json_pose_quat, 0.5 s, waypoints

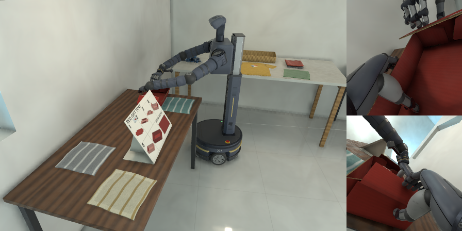R 604 171 866, 18 60 -78, 23 75 62, 60, tips 15 9 124, 21 84 125, 4 84 125, -12 85 121, -28 87 109. L 688 294 812, 14 -25 -96, -49 82 -29, 96, tips 15 12 123, 21 -97 126, 4 -107 126, -13 -107 122, -28 -102 104. Base. Camera 375 2167 1703, 4 -87 -50, -100 -3 -1
{"right": {"position": [0.604, 0.171, 0.866], "rotation": [0.048, 0.138, 0.934, 0.326], "gripper": 0.060, "thumb": [0.015, 0.009, 0.124], "index": [0.021, 0.084, 0.125], "middle": [0.004, 0.084, 0.125], "ring": [-0.012, 0.085, 0.121], "little": [-0.028, 0.087, 0.109]}, "left": {"position": [0.688, 0.294, 0.812], "rotation": [0.037, -0.260, 0.954, -0.144], "gripper": 0.096, "thumb": [0.015, 0.012, 0.123], "index": [0.021, -0.097, 0.126], "middle": [0.004, -0.107, 0.126], "ring": [-0.013, -0.107, 0.122], "little": [-0.028, -0.102, 0.104]}, "base": [0.000, 0.000, 0.000]}

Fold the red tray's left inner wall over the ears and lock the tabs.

{"right": {"position": [0.604, 0.171, 0.864], "rotation": [0.047, 0.138, 0.935, 0.325], "middle": [0.003, 0.083, 0.124], "little": [-0.027, 0.088, 0.109]}, "left": {"position": [0.698, 0.301, 0.857], "rotation": [0.054, -0.352, 0.924, -0.142], "index": [0.021, -0.105, 0.125], "little": [-0.028, -0.104, 0.102]}}
